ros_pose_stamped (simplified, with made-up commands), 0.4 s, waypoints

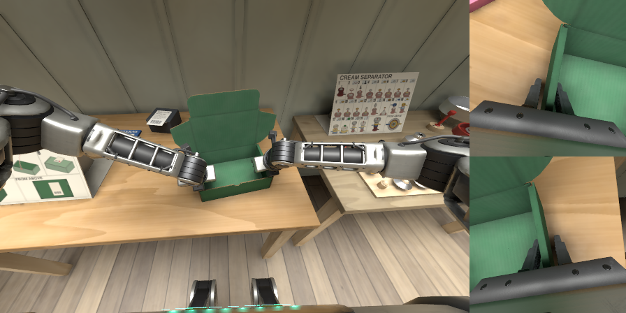R 489 -121 25, 48 8 -88, 20 -98 2, 26. L 440 115 23, 45 10 -88, 19 -98 -2, 26. Base. Head -2 48. Camera 118 -2 510, 66 -2 -75, -3 -100 0
right_pose: {position: {x: 0.4887, y: -0.1210, z: 0.0248}, orientation: {x: -0.964, y: -0.098, z: -0.248, w: 0.015}}
right_gripper: {position: 0.0264}
left_pose: {position: {x: 0.4398, y: 0.1152, z: 0.0234}, orientation: {x: -0.967, y: -0.089, z: -0.238, w: 0.032}}
left_gripper: {position: 0.0263}
base: {forward: 0.0000, left: 0.0000, turn_left: 0.000}
head: {pan: -0.029, tilt: 0.846}

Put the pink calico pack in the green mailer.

right_pose: {position: {x: 0.4875, y: -0.1246, z: 0.1028}, orientation: {x: -0.962, y: -0.094, z: -0.255, w: 0.009}}
left_pose: {position: {x: 0.4425, y: 0.1257, z: 0.1025}, orientation: {x: -0.963, y: -0.088, z: -0.251, w: 0.036}}
left_gripper: {position: 0.0353}
base: {forward: -0.0004, left: 0.0001, turn_left: 0.000}
head: {pan: -0.046, tilt: 0.837}
